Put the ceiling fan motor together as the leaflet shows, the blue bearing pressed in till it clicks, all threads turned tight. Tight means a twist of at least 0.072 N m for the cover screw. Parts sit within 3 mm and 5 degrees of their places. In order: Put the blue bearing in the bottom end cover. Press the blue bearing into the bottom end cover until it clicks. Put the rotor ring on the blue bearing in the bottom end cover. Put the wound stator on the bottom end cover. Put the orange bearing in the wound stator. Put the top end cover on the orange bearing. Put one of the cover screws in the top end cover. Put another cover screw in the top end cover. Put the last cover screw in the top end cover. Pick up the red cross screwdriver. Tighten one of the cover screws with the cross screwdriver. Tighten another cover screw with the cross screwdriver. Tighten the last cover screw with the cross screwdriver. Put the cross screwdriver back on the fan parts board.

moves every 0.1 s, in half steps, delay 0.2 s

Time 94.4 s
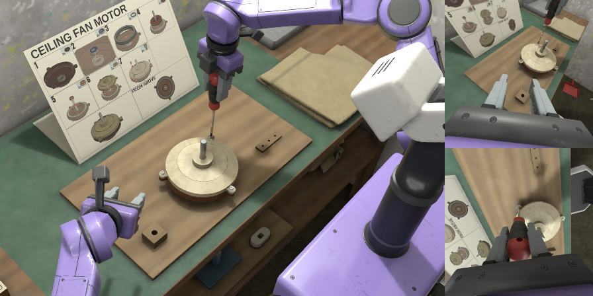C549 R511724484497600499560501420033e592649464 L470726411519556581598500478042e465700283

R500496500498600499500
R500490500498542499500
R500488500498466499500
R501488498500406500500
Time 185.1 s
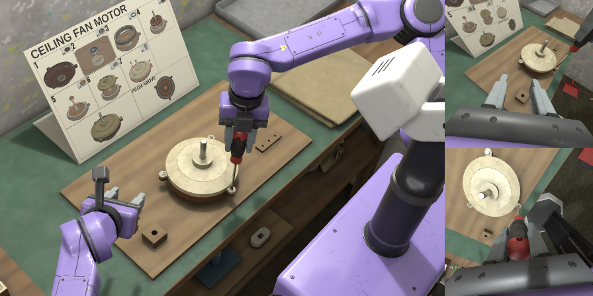C549 R523725444499600495599501488033e603656472 L470726411519556581598500478042e465700283

R499506502498658499500
R499502502498628499500
R500494500
R500488500499504497500
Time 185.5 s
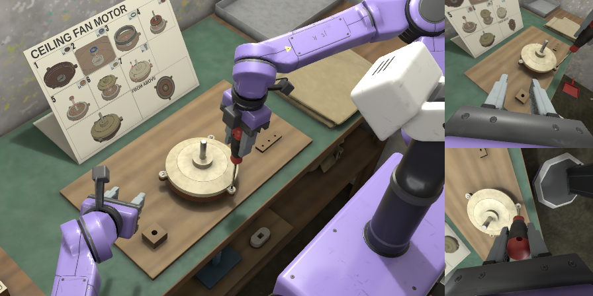C549 R523725444494600497555501417033e605655471 L470726411519556581598500478042e465700283

R501488498499434497500
R501492498500384500500
R503498497500358500500
R503500499500350500500
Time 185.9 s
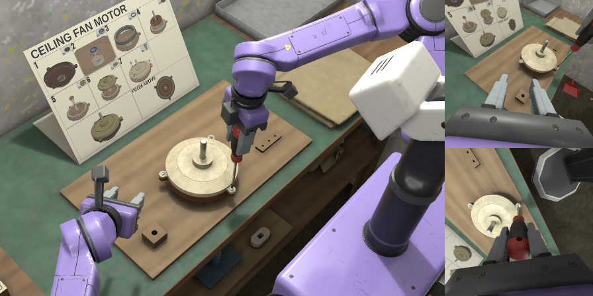C549 R523724444496600497554500416033e605654471 L470727411519556581598500478042e465700283

R503500499500346500500
R502498501500346500500
R503498499500346500500
R502498501500346500500
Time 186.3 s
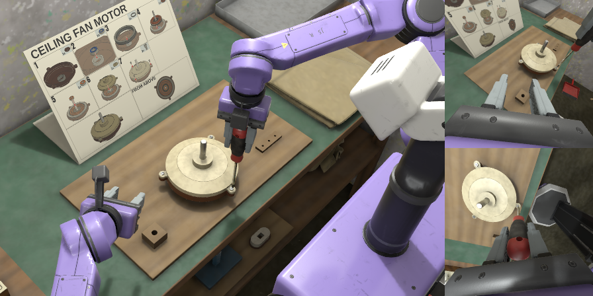C549 R524723444499600494599500484033e603655471 L470727411519556581598500478042e465700283

R502500501500346500500
R502500501500346500500
R502500501500346500500
R502500501500346500500
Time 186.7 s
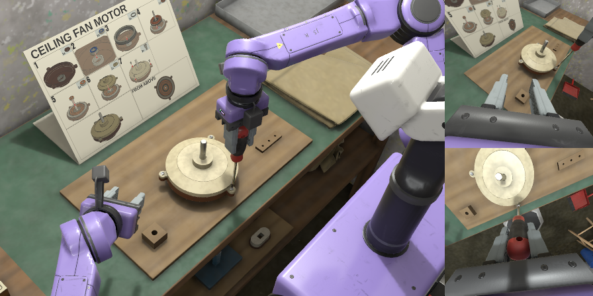C549 R524723444504600496577500564033e601655471 L470727411519556581598500478042e465700283

R501500503500346500500
R501500503500346500500
R499498502500344500500
R499498502500344500500
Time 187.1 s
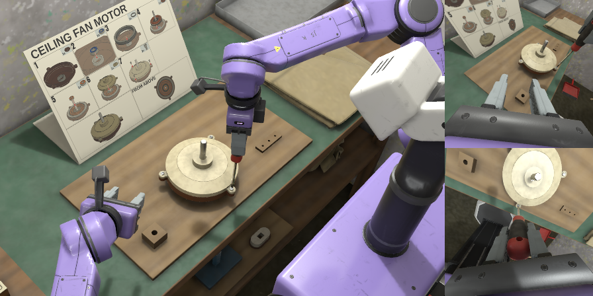C549 R524723444506600500501500600033e599655471 L470727411519556581598500478042e465700283

R499498502500344500500
R499500502500346500500
R499500502500346500500
R497500501500346500500
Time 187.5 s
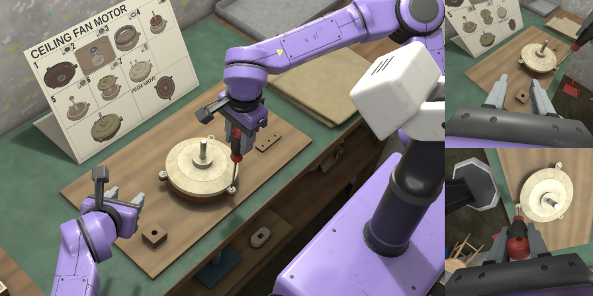C549 R524723445504600505424500565033e600655471 L470727411519556581598500478042e465700283

R498498499500346500500
R498498499501372498500
R500500500501418498500
R500500500
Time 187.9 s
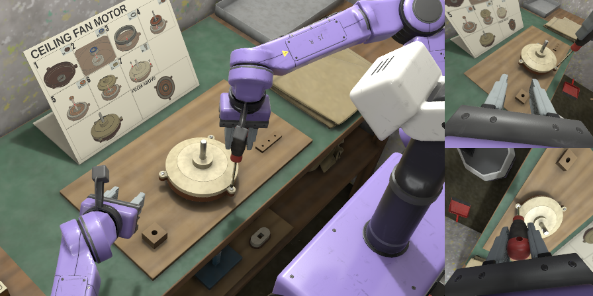C549 R524723445499600506400499496033e601655471 L470727411519556581598500478042e465700283

hold
R500500500500496500500
hold
hold
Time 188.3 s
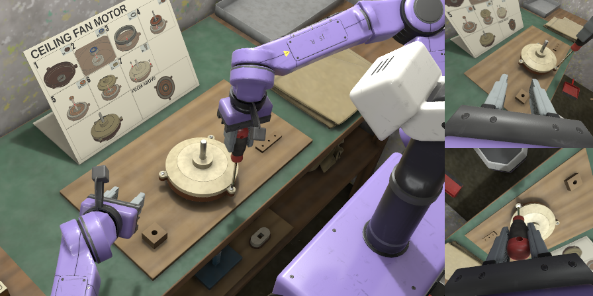C549 R523723445498600505408500461033e602655471 L470727411519556581598500478042e465700283

R500502500
R501506498
R501510498
R500512500499508502500
R502508501500548500500
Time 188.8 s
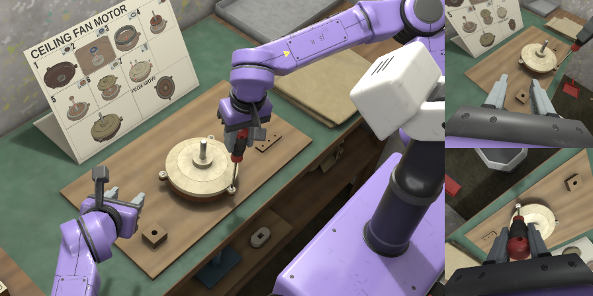C549 R523724445498600505408500460033e602656472 L470727411519556581598500478042e465700283

R502506501500594500500
R503504499500630500500
R503504499500646500500
R503504499500652500500
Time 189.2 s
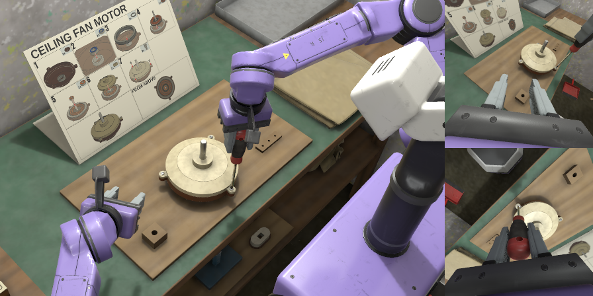C549 R524725445498600506402500480033e601656472 L470726411519556581598500478042e465700283

R503504499500652500500
R503504499500654500500
R503506499500654500500
R503506499500654500500
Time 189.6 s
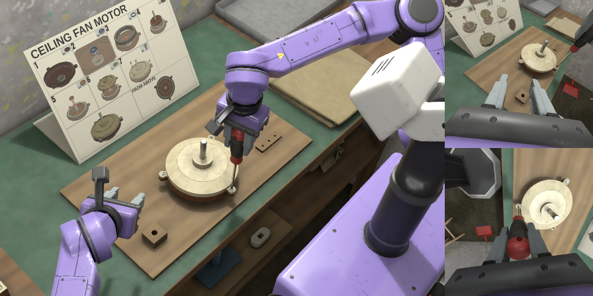C549 R524725445503600506418499558033e599655471 L470727411519556581598500478042e465700283

R503506499500654500500
R501506498498656499500e504502502
R501506498498650499500
R500506500498610499500
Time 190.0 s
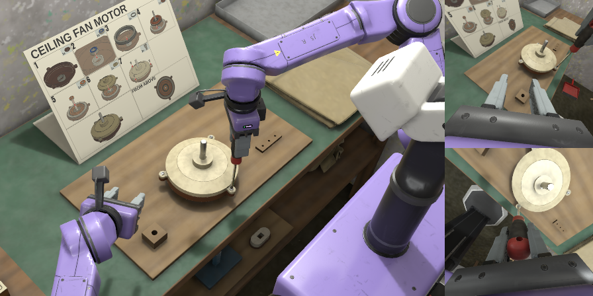C549 R524725444506600501488499599033e599656471 L470726411519556581598500478042e465700283

R500506500499564497500
hold
hold
hold
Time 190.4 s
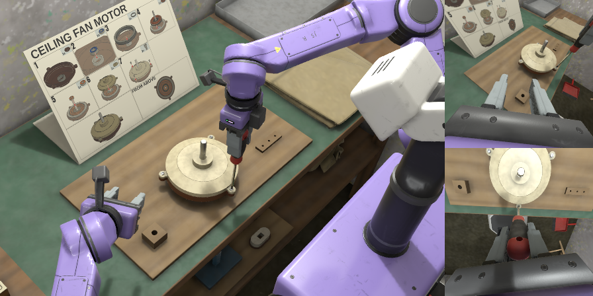C549 R524725444505600497551500586033e600656471 L470727411519556581598500478042e465700283

hold
R502506501500492500500
R504506502500482500500
R502506501500480500500
R502506501
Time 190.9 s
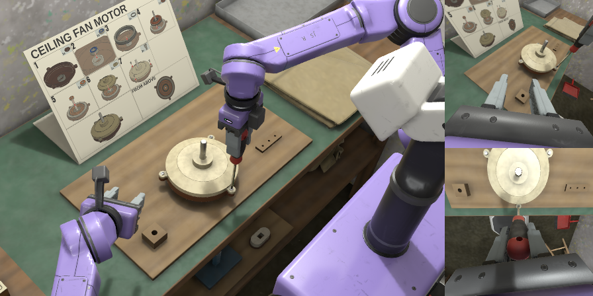C549 R524725444505600497553500585033e600656471 L470727411519556581598500478042e465700283

hold
hold
hold
R502494501
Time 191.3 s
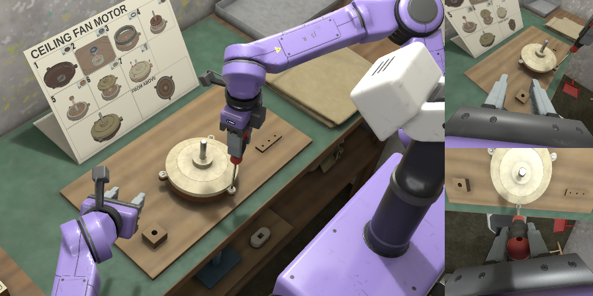C549 R524725444505600498545500589033e600656471 L470727411519556581598500478042e465700283

R503484503498496499500
R511478514494486504500
R522478528489472510500
R539480544481462522500
R550484558475456530500
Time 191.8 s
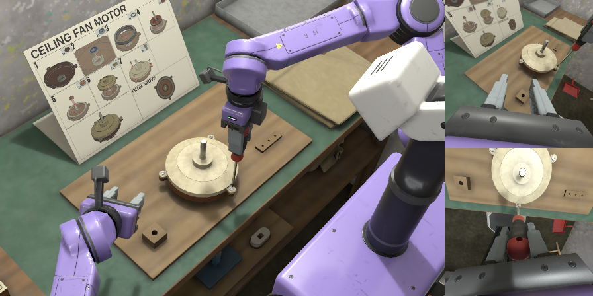C549 R524723445505600497543501590033e601656471 L470727411519556581598500478042e465700283

R557490568472456538500
R559500569473454540500
R558510566474456543500
R557520563475458546500
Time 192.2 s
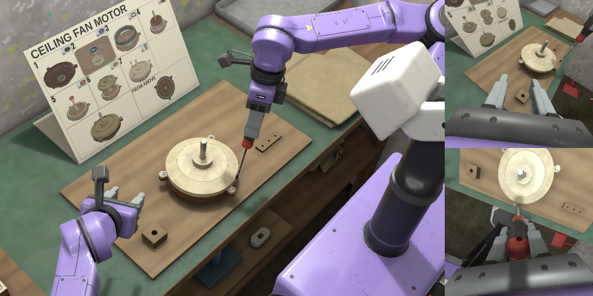C549 R532720454490598482517520597033e618664476 L470726411519556581597500478042e465700283

R555530563477460549500
R553538562479460550500
R552548559482462553500
R548556557484464554500
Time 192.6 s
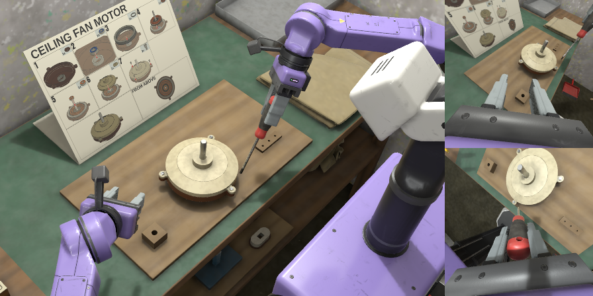C549 R541724465472589464487534593033e638680476 L470727411519556581598500478042e465700283

R546568554485466557500
R544576553487468558500
R543590550490470561500
R541600550491474562500
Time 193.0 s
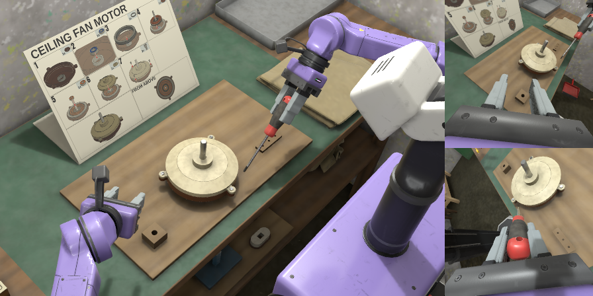C549 R549733474455573448458534584033e650693471 L470727411519556581598500478042e465700283

R538610546493476563500
R534612542497480560500
R528600535504482554500
R521584527511484547500
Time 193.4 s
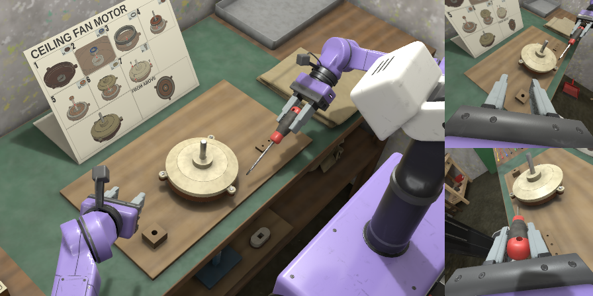C549 R556749482443552436436521574033e653698469 L470726411519556581598500478042e465700283

R514562517514490531500
R508548510514494513500
R507540508512498499500
R506542505511498490500
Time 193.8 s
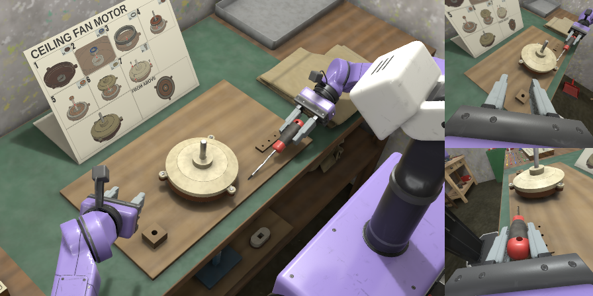C549 R559762486436539433428501569033e646696474 L470727411519556581598500478042e465700283

R506540505511498490500
R504538506511500490500
R505528504
hold
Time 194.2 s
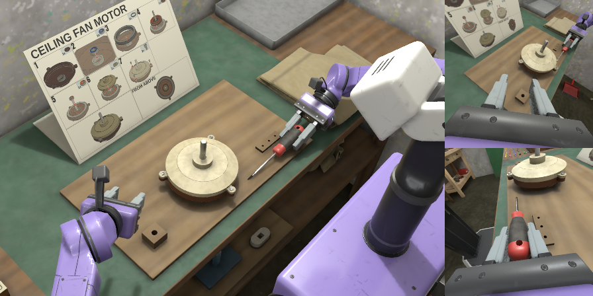C549 R560767487438543435427499569033e644696475 L470727411519556581598500478042e465700283

R501508503
hold
hold
R500500500500500500500
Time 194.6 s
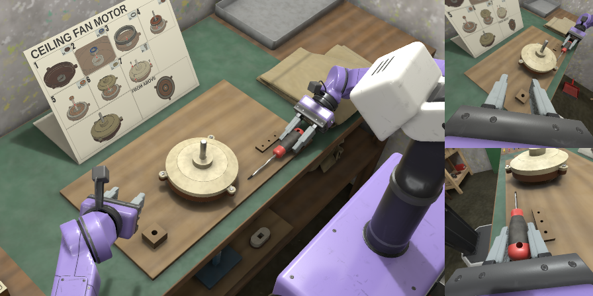C549 R560771487438546436428499569033e643696476 L470727411519556581598500478042e465700283

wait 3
R500500500500500500510
R500500500500500500509
hold
R497492497497500503500
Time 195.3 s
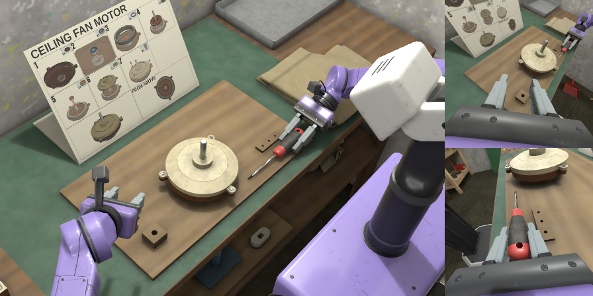C549 R560771487439546436428500569033e643696476 L470727411519556581598500478042e465700283

R494480495492498507500
R490458489484498515500
R484440486480496519500
R474428504485496513500
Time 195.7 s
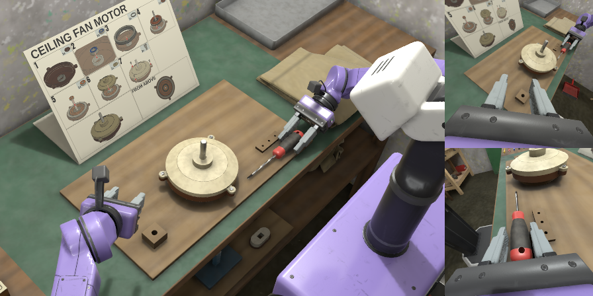C549 R560770487438545435428500569042e643696476 L470727411519556581598500478042e465700283

R463422533499496502500
R454420562512494488500
R449422578522494481500
R449426582525494479500
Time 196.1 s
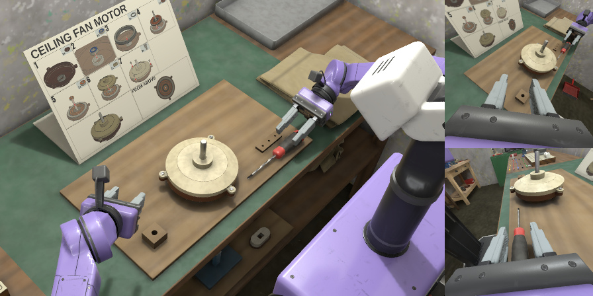C549 R557760487437535431426500568042e642695476 L470726411519556581598500478042e465700283

R451430579525496479500
R458438569522496481500
R466450555517498486500
R477468536511498490500
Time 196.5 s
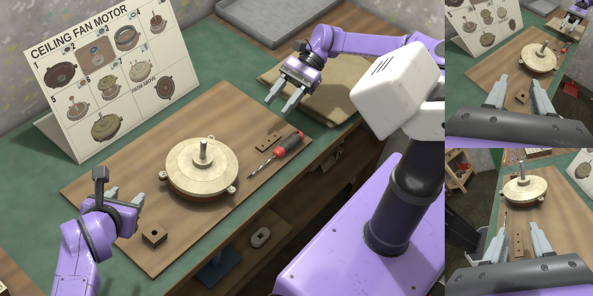C549 R549747500444550434424500565042e633688480 L470727411519556581598500478042e465700283

R489484519
hold
hold
hold
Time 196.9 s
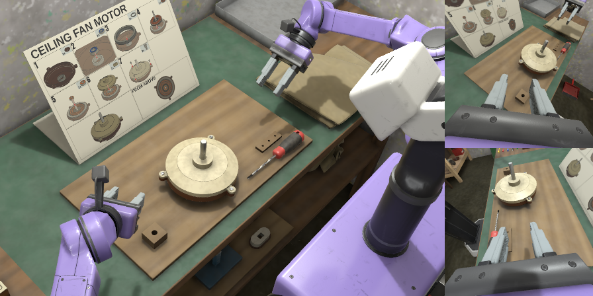C549 R544741507448559438423500564042e625684481 L470727411519556581598500478042e465700283

hold
hold
hold
hold
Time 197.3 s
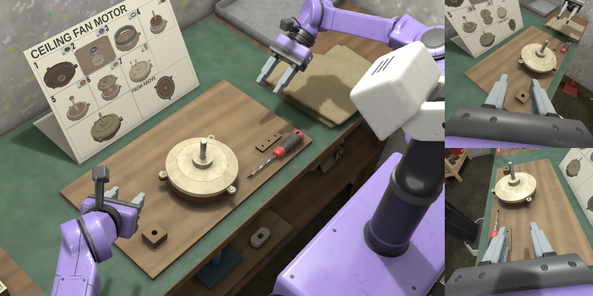C549 R544741508449559438423500564042e625684481 L470727411519556581598500478042e465700283

hold
hold
hold
hold
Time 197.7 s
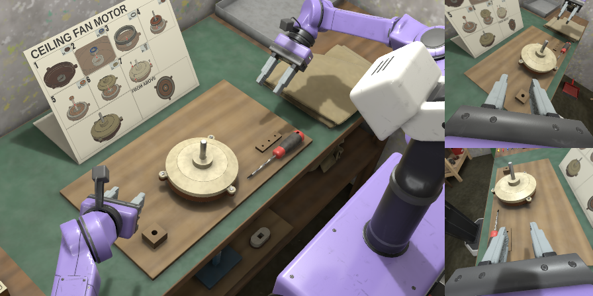C549 R544741508449559438423500564042e625684481 L470727411519556581598500478042e465700283

done
